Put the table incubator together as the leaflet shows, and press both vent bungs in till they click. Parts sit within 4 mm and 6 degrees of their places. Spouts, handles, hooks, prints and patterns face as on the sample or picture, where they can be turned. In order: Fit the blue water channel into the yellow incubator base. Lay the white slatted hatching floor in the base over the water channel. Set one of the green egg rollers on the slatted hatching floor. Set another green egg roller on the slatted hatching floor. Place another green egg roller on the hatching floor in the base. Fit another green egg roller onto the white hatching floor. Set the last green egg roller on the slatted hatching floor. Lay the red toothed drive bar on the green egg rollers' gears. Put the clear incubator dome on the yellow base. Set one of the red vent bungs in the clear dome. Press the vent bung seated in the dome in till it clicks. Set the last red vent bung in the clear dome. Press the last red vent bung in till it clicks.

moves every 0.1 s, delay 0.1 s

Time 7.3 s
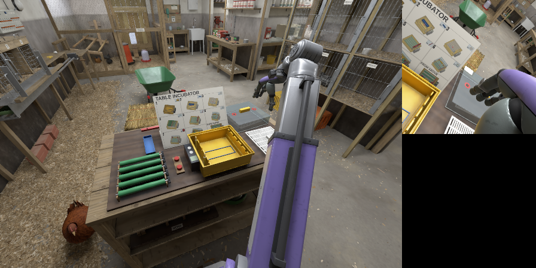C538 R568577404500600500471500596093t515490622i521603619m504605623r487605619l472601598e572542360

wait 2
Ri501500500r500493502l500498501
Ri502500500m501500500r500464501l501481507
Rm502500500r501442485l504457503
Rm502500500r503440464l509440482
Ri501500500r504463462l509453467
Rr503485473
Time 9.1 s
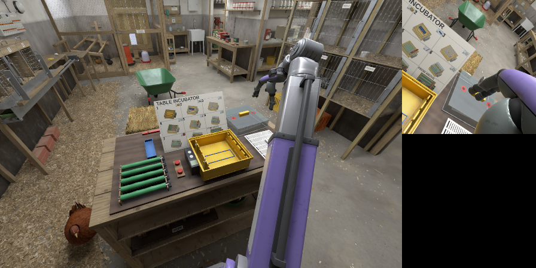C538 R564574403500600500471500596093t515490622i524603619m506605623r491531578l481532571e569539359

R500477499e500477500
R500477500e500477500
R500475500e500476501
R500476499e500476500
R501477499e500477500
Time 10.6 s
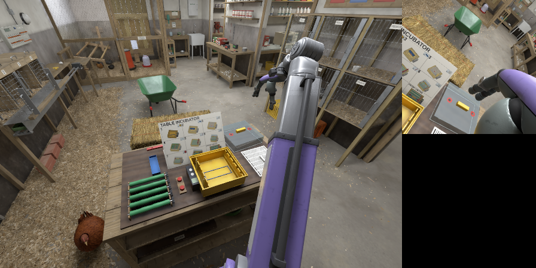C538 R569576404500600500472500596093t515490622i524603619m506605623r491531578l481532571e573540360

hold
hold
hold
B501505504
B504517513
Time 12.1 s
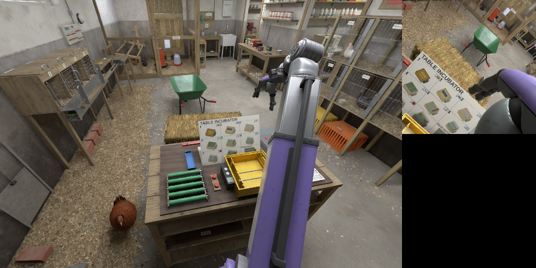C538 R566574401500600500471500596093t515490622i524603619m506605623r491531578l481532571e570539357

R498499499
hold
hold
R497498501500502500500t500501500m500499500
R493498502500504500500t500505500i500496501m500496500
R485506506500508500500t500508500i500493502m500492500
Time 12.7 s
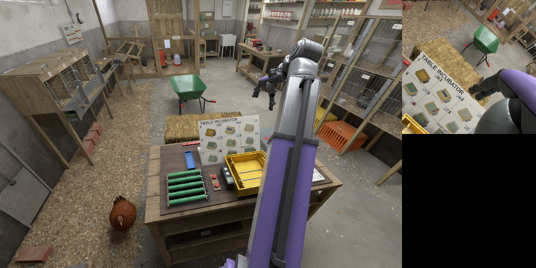C538 R564574401500600500472500596093t515490622i524603619m506605623r491531578l481532571e569539357

R477517509500513500500t500510500i500491503m500490500
R470528512500517500500t500510500m500489500
R467534513500518500500t500511500i500493502m500489500
R466537514501519500500t500510500i500492501m500494500
R466538514501519500500t500502500i500495501m500495500
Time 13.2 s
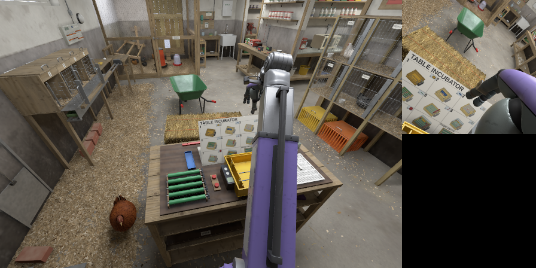C538 R552584407500600499496501600072t515504622i524593622m506590623r491531578l481532571e553549359

R466539513501519500500t499500500i500495500m500496500
R466539513500519500500t499500500i500496500
R466539513500519500500t500502500i500497500
R466538514500519500500t501500500i500499500
R466539514501519500500t501506499i500497500m500496499r500499498l501500499
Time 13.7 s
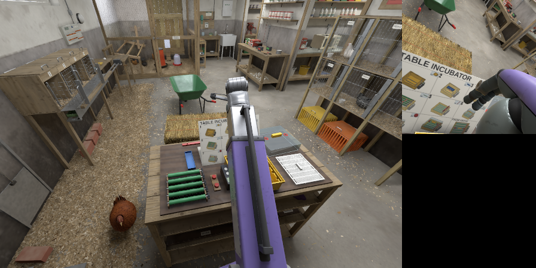C538 R536603413500600499528501596061t514509622i524584623m506584623r491531578l481532571e530567365

R466539514501519500500t500501500i500501500m501500500r500500499l501500500
R466539513500519500500t500501500i500501500m500501500r500500501
R466539513500520500500r500500501
R466539514500520500500
R467539514500519501500
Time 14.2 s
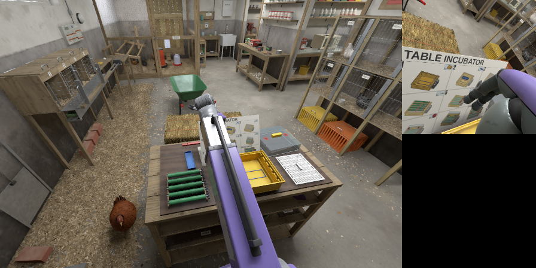C538 R517625421500600500559500581058t515511622i524584623m506584623r491531578l482532570e507584374

R467539513500519501500
R467539513500519500500
R466539514500519500500
R468540514501518500500
R471543512501517501500
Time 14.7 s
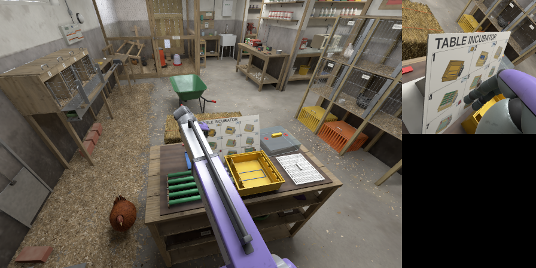C538 R498648429500600500586500552058t515511622i524584623m506584623r491531579l482532570e485602389

R473545511500516501500
R478546509500513501500
R481549507500511500500
R487550505500508500500
R492545503500505501500
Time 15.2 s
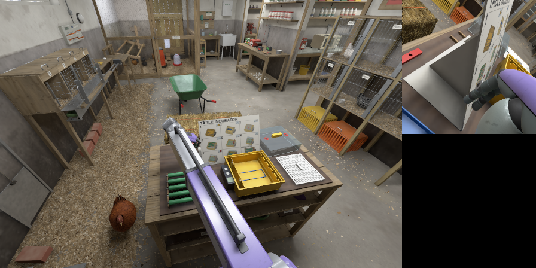C538 R484673435500600500596499527058t515511622i524584623m506584623r491531579l482532570e469623401

R497534501
R499521500500501500500
R501510499
hold
hold
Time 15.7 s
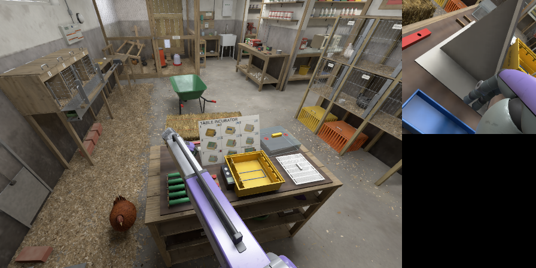C538 R481690436501600500598499522058t515511622i524584623m506584623r491531579l482532570e466637404

hold
hold
hold
R501497499
hold
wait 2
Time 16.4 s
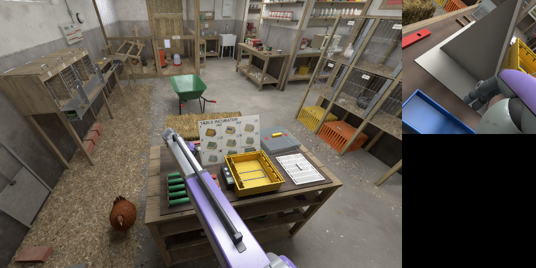C538 R481689436500600500598499522058t515511622i524584623m506584623r491531579l482532570e466637404

R502504499500500501500
R502511500
R501519500
R501523500
R501521499
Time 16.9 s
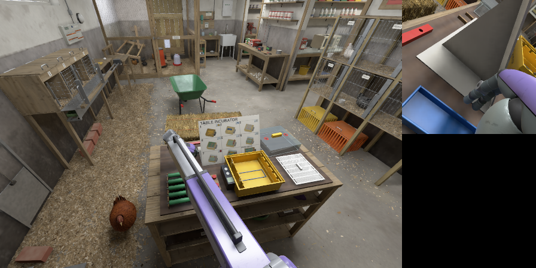C538 R482694436500600500598500522058t515511622i524584623m506584623r491531579l482532570e466640404

R501514499
hold
R501501499
hold
hold
Rt500502500i500499500m500498500
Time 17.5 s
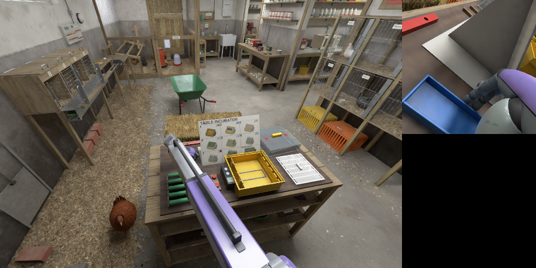C538 R482701436500600500598500522058t515511622i524584623m506584623r491531579l482532570e466646404

Rt500505500i500496500m500495500
Ri500496500
Ri500496500m500495500
Ri500496500m500495500
Rt500497500i500495500m501500500
Rm500501500
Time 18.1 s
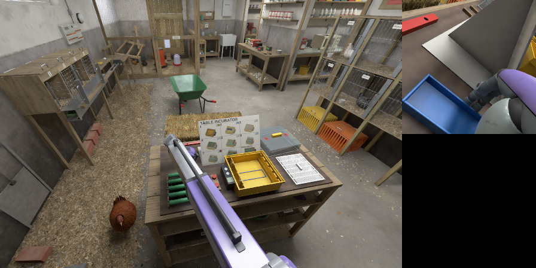C538 R482701436500600500598500522049t515515622i524579623m506579623r491531579l482532570e466646404

Rt500503500i500499500m500498500r500500499
Rt501514498i499497500m500493499r500499497l501500498
Rt501521496i499493499m500490498r500499496l502499496
R501498500t501521496i499491499m500490498r500499496
R501491500t501520496i499489499m499488497r500499496l502499496
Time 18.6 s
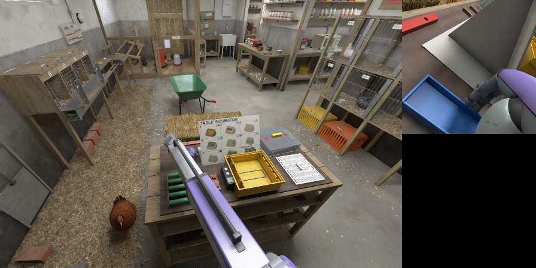C538 R482701436500600500598500522047t516516622i523577623m506577623r492531576l482532568e466646404

R501481499r500499496l501499496
R502466498r500499496l501499496
R503453497499499501500m500489497r500499496l501499496
R505446494499496501500t501521495r500499496l501500497
R508446489500494501500r500499496l501500497
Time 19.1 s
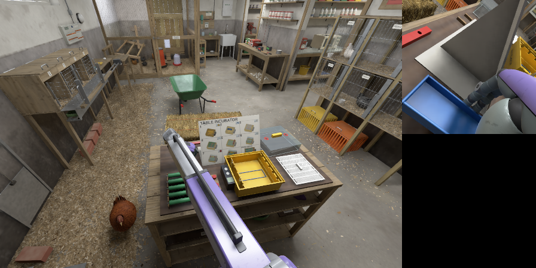C538 R482688436499600500597501522046t515516622i523577623m506577623r492529571l484530562e467635403

R514452482500491503500r500499496
R519462475499487504500
R524475471498484504500r500500496l500501499
R527486469498482504500
R532492471498481504500
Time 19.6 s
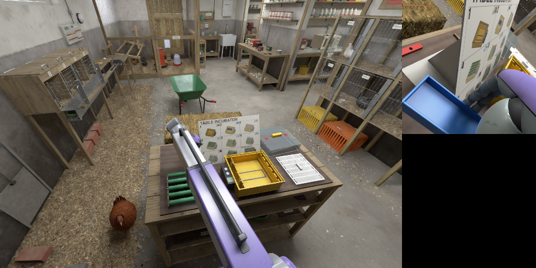C538 R489666426494600497591506541046t515516622i523577623m506577623r492528567l484530558e478615389

R535493474498481504500
R538495477498480503500
R540497480498480502500
R543497483498480501500
R544498485499481500500
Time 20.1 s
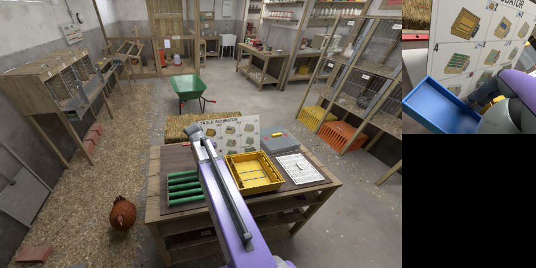C538 R507663412490599491570514570046t515516622i523577623m506577623r492528565l483531557e502612371

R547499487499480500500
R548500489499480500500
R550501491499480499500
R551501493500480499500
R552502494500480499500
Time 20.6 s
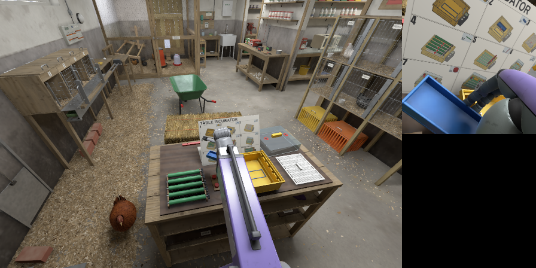C538 R532663406494599486540516590046t515516622i523577623m506577623r492528565l483531557e528612362

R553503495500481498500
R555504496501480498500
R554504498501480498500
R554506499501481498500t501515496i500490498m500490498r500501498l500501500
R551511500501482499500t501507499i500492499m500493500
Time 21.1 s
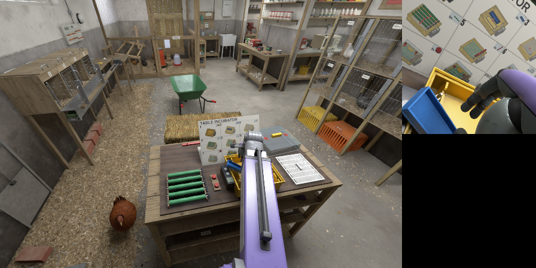C538 R560665404501599486506514599019t516533618i523568622m506567620r492528565l483531557e556613359

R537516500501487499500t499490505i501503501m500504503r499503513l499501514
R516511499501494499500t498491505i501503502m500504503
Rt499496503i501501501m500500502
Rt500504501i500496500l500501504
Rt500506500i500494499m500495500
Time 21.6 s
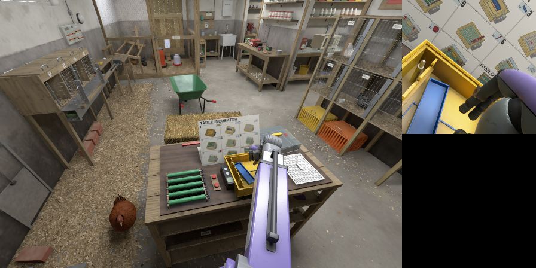C538 R575670404505599488487513598020t515530622i524566623m506566623r491531578l482532569e571618360

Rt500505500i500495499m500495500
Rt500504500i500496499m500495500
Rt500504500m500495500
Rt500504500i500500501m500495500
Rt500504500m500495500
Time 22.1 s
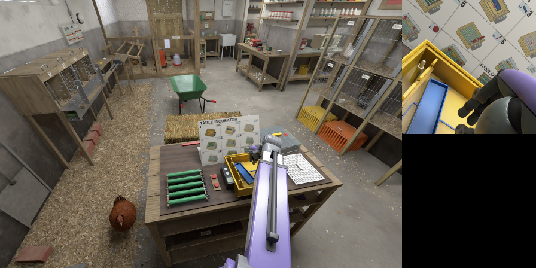C538 R575670404505599488488513598005t515538622i524559622m506558623r491531579l482532570e571618360

Rt500504500m500495500
Rt499500500i500498500m500501500
R500500499500502500500t499493500i500502500m500508500
R500501499501504501500t500489500i500506501m500512500
R499503500501508501500t500487500i500509501m500512500
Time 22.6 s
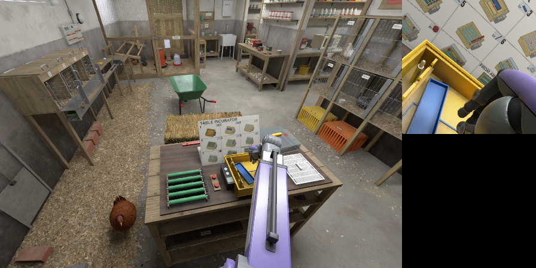C538 R575670404505599488489513599003t515540622i524559622m506556623r491531579l482532570e570618359

R498505500501512500500t500488500i500510501m500511500
R497506500502516500500t500488500i500511500m500511500
R497507499502518500500t500489500i500511500m500511500
R497507499502518500500t500488500i500511500m500511500
R497507499502518500500t500490500i500509500m500509500
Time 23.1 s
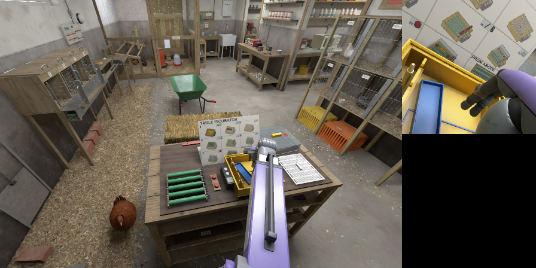C538 R574673404501599489512510599039t515521622i524575623m506575623r491531579l482532570e565621357

R496507499502518500500
R497507499502518500500
R497507499502519500500
R497507499502519499500
R497508499502518499500
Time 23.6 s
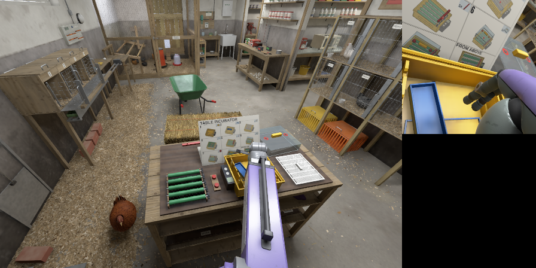C538 R572678404498600493544507590057t515511622i524583623m506584623r491531579l482532570e558624356

R496507500502518499500
R496507500502519499500
R497507499501519499500
R497508499501518499500
R497507500502518499500
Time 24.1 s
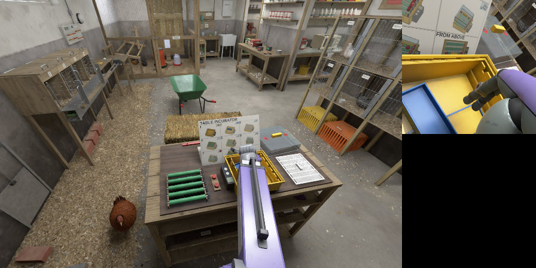C538 R570682404498600497572503570057t515511622i524583623m506584623r491531579l482532570e550629358

R496507500502517499500
R497507499501516499500
R497505499500513499500
R498503499500509499500
R500501500500505500500
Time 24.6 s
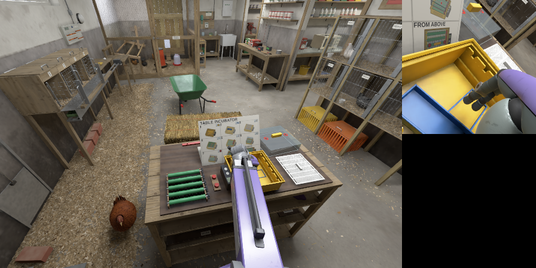C538 R569686404500600500589500546057t515511622i524583623m506584623r491531579l482532570e543632363

R500500500
R500499500500500500500
hold
hold
hold
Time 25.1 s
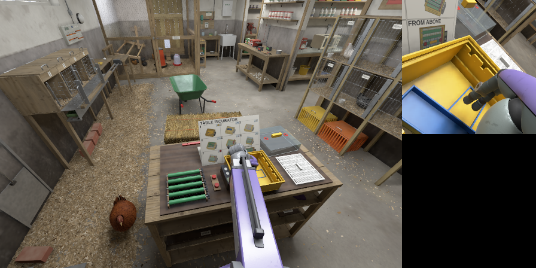C538 R568686404500600500591500542057t515511622i524583623m506584623r491531579l482532570e542633364

R500500499
R500501500
hold
R500500500
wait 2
R500505499
R501511499
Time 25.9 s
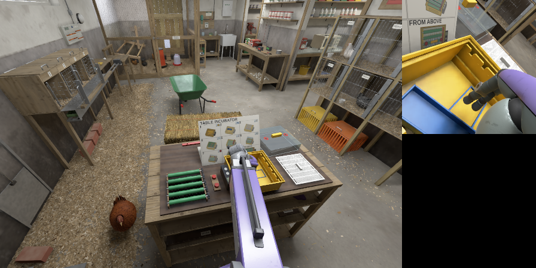C538 R568686404500600500591500542057t515511622i524583623m506584623r491531579l482532570e542633364

R501518499500501500500
R501522499
R500520500
R500513500
R500506499
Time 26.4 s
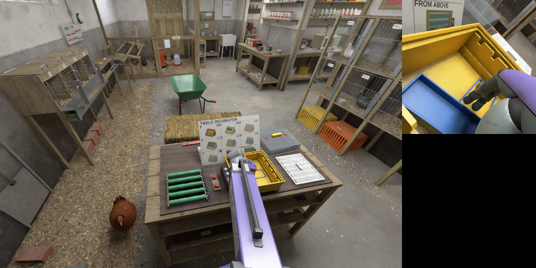C538 R568696404500600500591500541057t515511622i524583623m506584623r491531579l482532570e542641364

hold
hold
Rt500502500i500503500m500498500
Rt500506500i500500499m500495500
Rt500505500m500495500
Ri500498500m500494500
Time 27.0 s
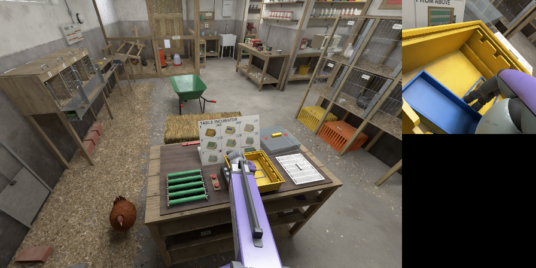C538 R568697404500600500591500541053t515515622i524584623m506580623r491531579l482532570e542642364

Rt500497500i500496500m500499500
Ri500494500
Ri500496500
R500500500i500495500
Ri500495500
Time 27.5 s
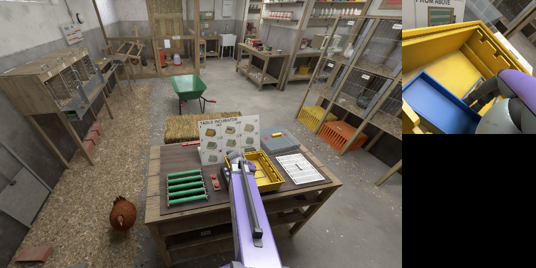C538 R568697404500600500591500541051t515512622i524578623m506579623r491531579l482532570e542642364

Ri500495500
Rt500505499i500498500m500497499r500500499
Rt501514498i499496499m500493498r500499496l501500498
Rt502521496i499492499m500490498l501499496
Rt502520496i499489499m500490498r500499496l502499496
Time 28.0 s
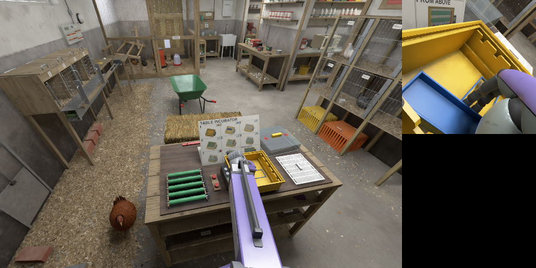C538 R568697404500600500591500541047t515515622i524576623m506577623r491531577l482532569e542642364

Rt501520496i499488499m500490498r500499496l502499496
Rr500499496l502500496
R501498499r500499496l501499496
R501493499r500499496l501499496
R503487500500499500500r500499496l500500497
